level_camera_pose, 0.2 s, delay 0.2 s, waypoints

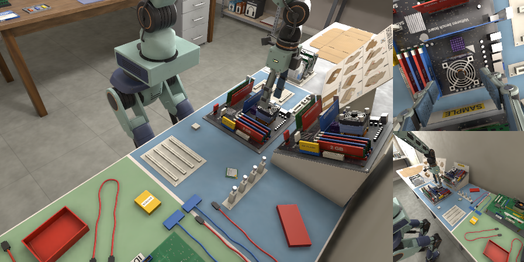R 279 513 722, 0 100 -1, 68 0 73, 73. Base. Camera 630, 3 69 73, 100 -5 0
R570628431500600499568500573073 B500500500

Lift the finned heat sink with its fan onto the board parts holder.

R570630431500600500567500574073
